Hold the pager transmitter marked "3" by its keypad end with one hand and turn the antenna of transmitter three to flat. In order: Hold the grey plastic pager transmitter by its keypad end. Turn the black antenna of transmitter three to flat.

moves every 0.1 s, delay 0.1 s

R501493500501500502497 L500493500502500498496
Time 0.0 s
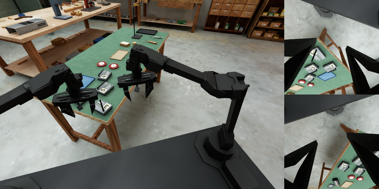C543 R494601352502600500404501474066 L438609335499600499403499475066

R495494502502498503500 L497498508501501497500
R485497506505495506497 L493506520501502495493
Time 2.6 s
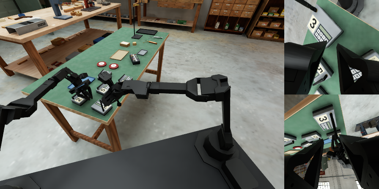C543 R449624373440571536449501414036 L418645394553583485416555506023

R500478501 L501491503
R494483500 L505492501504501498500
R488489498502499504500 L510494499505502497500
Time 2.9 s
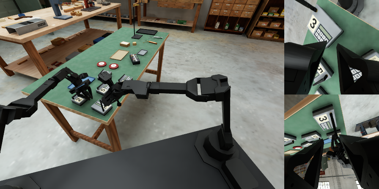C543 R449624373439571536449501414036 L418645395553583485417555506023

R481494499503499505500 L512504497504503497500
R476499500 L513510496504504497500
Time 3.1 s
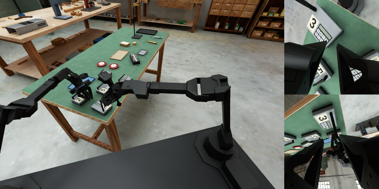C543 R448624373439570537449501414036 L419647394554583485417556507023

R475500503503499505500 L511511498
R476500507504499505496 L508512499503503498500
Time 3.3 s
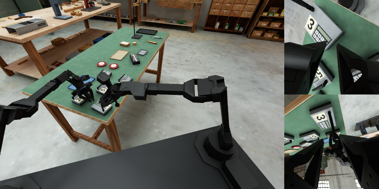C543 R445626373438569537449501414036 L421650394555582485418556510023

R478500509 L505511500
R481499510503500505496 L502513499500501499496
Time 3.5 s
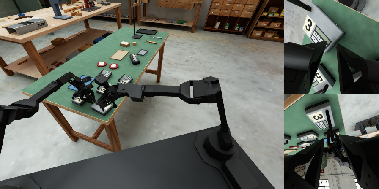C543 R441628374437568538450502414032 L422653393555582485418557512023

R486496509 L501512498499501500500
R490493509502500504496 L498515497498500501496
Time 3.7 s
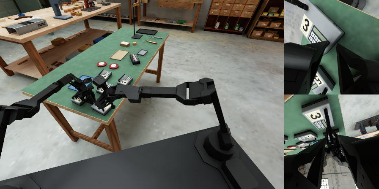C543 R439630375437567539450503413028 L422654393556582485419558512020

R493490508 L498516497498500502500
L497516497498500503496
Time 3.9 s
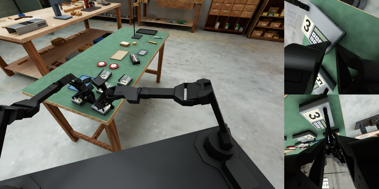C543 R438631376437567539450503414024 L422654394557581485420558512017

hold
R496487502
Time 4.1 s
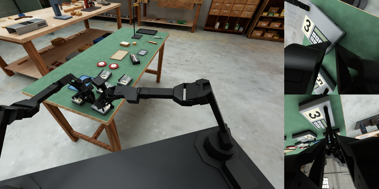C543 R438631376437567539450503414024 L422654394557581485420559513016

hold
R496487501501500503484
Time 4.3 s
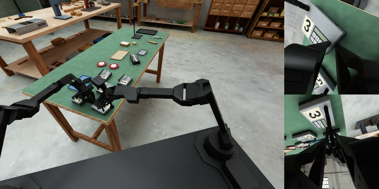C543 R438631376437567539450503414024 L422654394557581485420559513016

hold
hold
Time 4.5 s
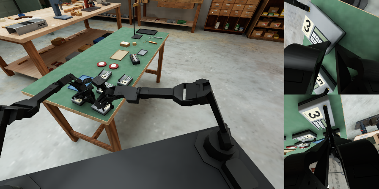C543 R438631376436567539450503413007 L423654394557581485420559513016

R496488502501500503497
hold
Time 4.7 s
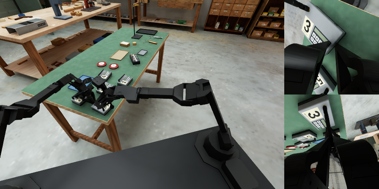C543 R438631376436567539450503413007 L422654394557581485420559513016

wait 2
R493490504500500502500
R489492506
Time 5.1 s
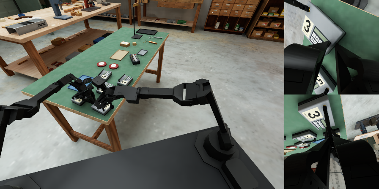C543 R437631377436567539450503413007 L422654394557581485420559513016

R482495511
R477498514
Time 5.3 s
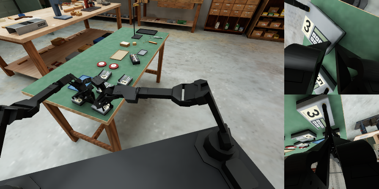C543 R435632378436567539450503413007 L422654394557581485420559513016

R475504516
R476509516
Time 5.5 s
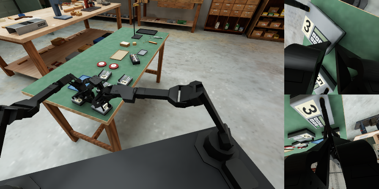C543 R431633380436567539451503413007 L422654394557581485420559513016

R479514514499501501500
R483519512
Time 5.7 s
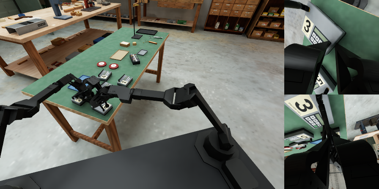C543 R428636382436567539451503413007 L422654394557581485420559513016

R486522510
R489525507500501502500
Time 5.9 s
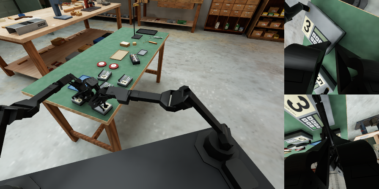C543 R426640384436567539450503413007 L423654394557581485420559513016

R494527505500501501500
R498527502500501499500
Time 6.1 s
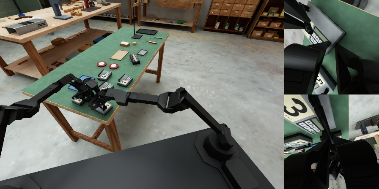C543 R424645384436566539450502414007 L423654394557581485420559513016

R501521501
R502516500
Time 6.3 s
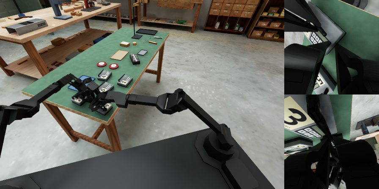C543 R424648385437567539449503414007 L423654394557581485420558513016

hold
hold
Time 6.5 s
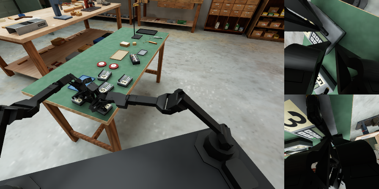C543 R424648384436566540450503414006 L422654394557581485420558513016

hold
R503513501498501498500
R502508501498501499516
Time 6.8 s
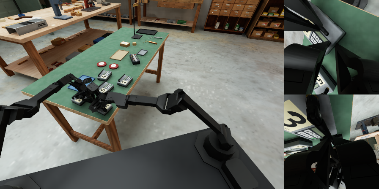C543 R424648384436566540450503414006 L422654394557581485420558513016

R499497500500500501500
R498482500501500503500 L497513497498500503510
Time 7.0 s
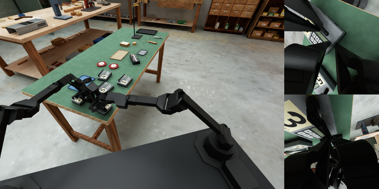C543 R424650384437567539450503414022 L422654394557581485420558513016

R498467502502500505500 L498505500499500501504
R500459501 L499491502501500499496
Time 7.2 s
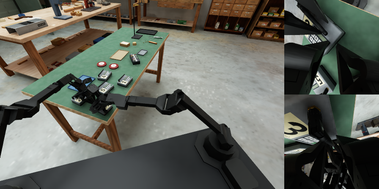C543 R424651384437567539450503414022 L422654394556581485420558513026

R502450497 L495479505503500499500
R507439493502500505514 L492464506504500499500
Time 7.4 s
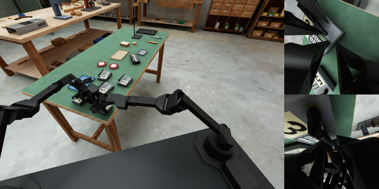C543 R424650384437567539450503414022 L422654393557581485420559512024

R512431488 L487447506505499499497
R517429483502499505516 L482435503506499499522
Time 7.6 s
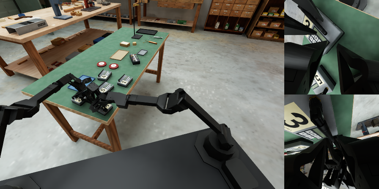C543 R426645384437567540449504414036 L421652394557581484420559512022

R521431480502499506500 L478428500
R523437481502499506514 L476430497507500499540
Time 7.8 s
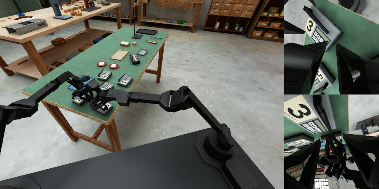C543 R429638381437567540450504414052 L419646393557581484420558511038

R520446484 L478443494505500499521
R516454489 L483456493
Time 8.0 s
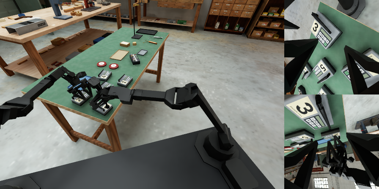C543 R432632378436566540450503414066 L415638393557581485420558512066

R510463493 L490467495
hold
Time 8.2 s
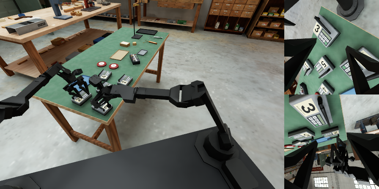C543 R435629377436566540450504413066 L412634392557581485420559512066

hold
hold
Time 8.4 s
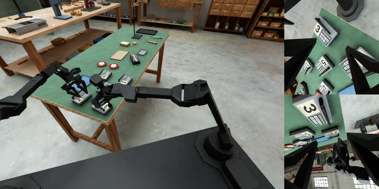C543 R436628376436566540450504413066 L411634391557581485420559512066

L500480498504501499500
hold
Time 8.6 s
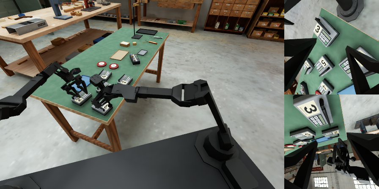C543 R436629376436566540450504413066 L411634391557581485420559512066

hold
L500480499
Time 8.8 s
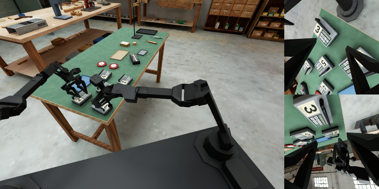C543 R436629376436566540450504413066 L411634391557581485420559512066

hold
hold
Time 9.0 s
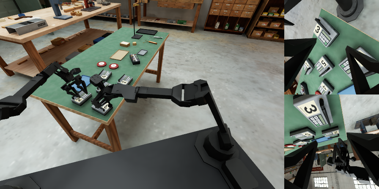C543 R436629376436566540450504413066 L411634391557581485420559512066

hold
hold
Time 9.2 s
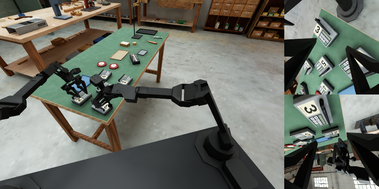C543 R436629376436566540450504413066 L411634391557581485420559512066

done
